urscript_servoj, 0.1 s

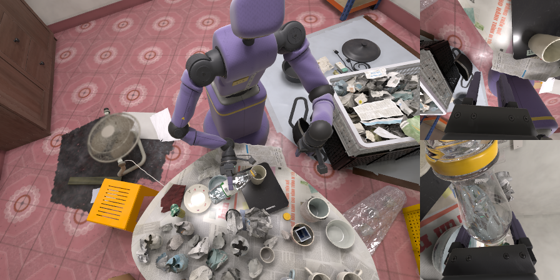R joints 46 45 -82 101 133 77 -147, 448 -195 122, 93 -26 -25, 20 -20 96, 60. L joints 66 23 -41 97 47 -114 26, 447 102 204, 0 0 -100, -34 -94 0, 34. Torso joints 5. Camera 649 -246 944, -48 4 -88, 33 93 -13
servoj([0.8008, 0.7846, -1.4228, 1.7551, 2.3144, 1.3437, -2.5638]) # right
rq_move(29) # right
servoj([1.1588, 0.3973, -0.7234, 1.6973, 0.8234, -1.9964, 0.4553]) # left
rq_move(129) # left
set_torso([0.005])

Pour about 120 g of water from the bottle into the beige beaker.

servoj([0.8133, 0.7880, -1.4316, 1.7854, 2.3012, 1.4007, -2.6728]) # right
rq_move(67) # right
